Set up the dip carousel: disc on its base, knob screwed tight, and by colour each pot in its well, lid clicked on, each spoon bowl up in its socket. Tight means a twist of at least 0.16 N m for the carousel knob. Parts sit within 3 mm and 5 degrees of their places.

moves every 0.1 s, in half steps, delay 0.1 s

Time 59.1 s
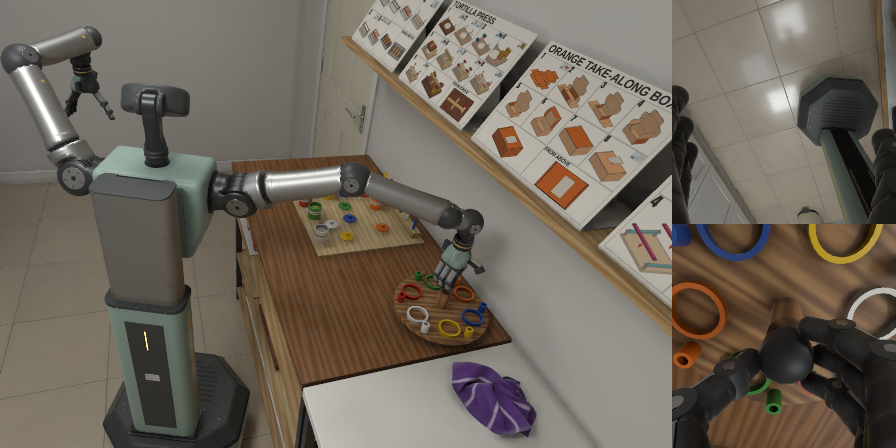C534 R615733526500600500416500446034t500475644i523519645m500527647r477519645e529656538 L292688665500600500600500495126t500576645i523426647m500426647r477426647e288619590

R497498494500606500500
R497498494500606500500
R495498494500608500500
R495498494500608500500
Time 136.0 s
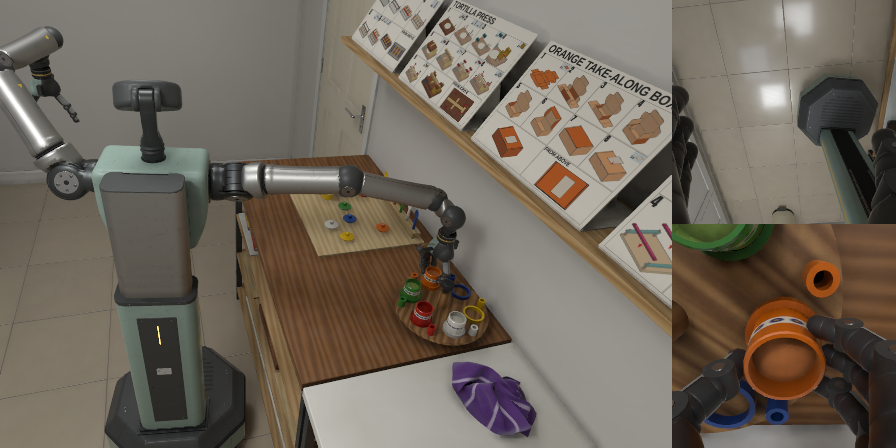C534 R610747552498600501460498591049t500467645i523525647m500533646r477522646e529673563 L266688648500600500599499516126t500576645i523426647m500426647r477426647e277619574

hold
hold
R487498495500490500500t500518495i500489497m500491498r500491497
R477498492500478500500t500522494i500488496m500489498r500489497
R469498489500468500500i500487496
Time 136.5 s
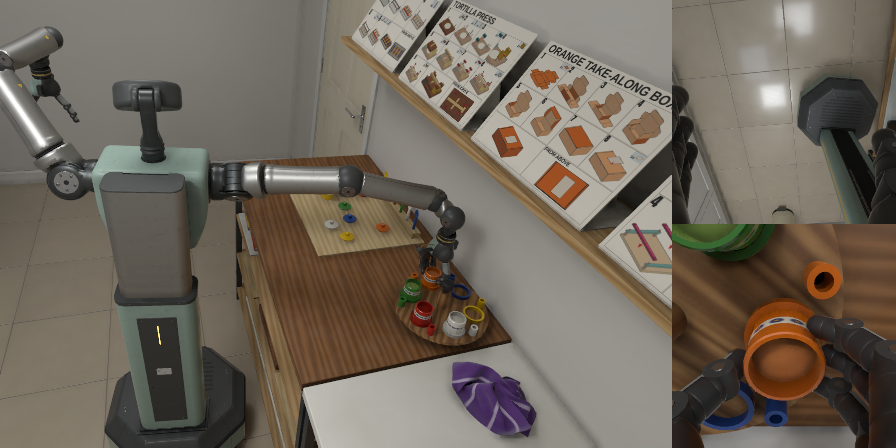C534 R610748551498600501457498590048t500467645i523525647m500533646r477522646e528671563 L266688648500600500599500516126t500576645i523426647m500426647r477426647e277619574

R464498485500462500500
R462498483500462498500
R462498481500462500500
R466498477500462500500
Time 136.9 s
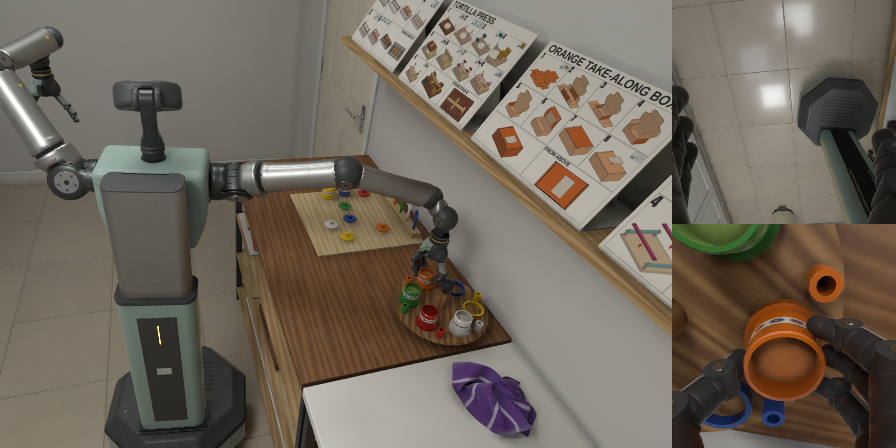C534 R604747549499600501435498576048t500467645i523525647m500533646r477521646e524660555 L266688648500600500599500516126t500576645i523426647m500426647r477426647e277619574

R468498475500460500500
R469498473500462500500
R469500469498462502500
R471498467498462502500
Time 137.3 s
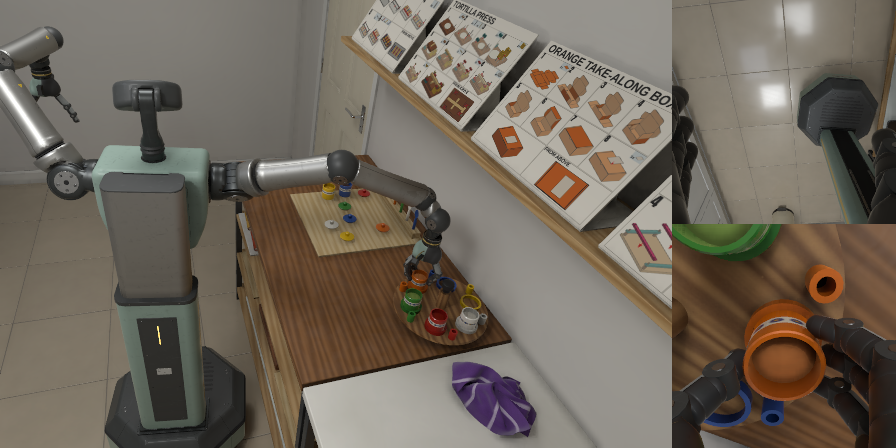C534 R597747545499600501416499554048t500467645i523525647m500533646r477521646e520653548 L266688648500600500599500516126t500576645i523426647m500426647r477426647e277619574

R475498466500462500500
R477498464500462500500
R478498462498462500500
R482498461498462500500
